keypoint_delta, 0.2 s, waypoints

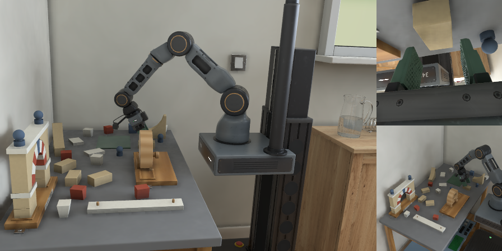R -170 449 1528, 50 87 5, -11 0 99, 54. Base. Camera 510, 1 25 97, 100 -5 0

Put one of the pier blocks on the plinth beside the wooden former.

R501514500 B500500500
